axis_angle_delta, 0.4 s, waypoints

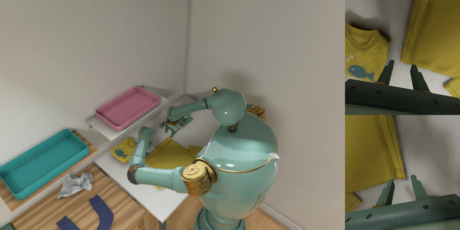R 547 -143 847, 19 0 -98, 98 0 19, 40. L 551 90 846, 20 0 -98, -98 0 -20, 40. Base. Camera -252 766 2106, 48 -56 -67, -75 -66 1

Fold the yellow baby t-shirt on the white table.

right position: -1.1 0.9 -0.7; rotation: -0.43 -0.88 -0.20 0.1; gripper: 2.5
left position: -1.0 -1.0 -0.6; rotation: 0.08 -1.00 -0.06 0.1; gripper: 2.3
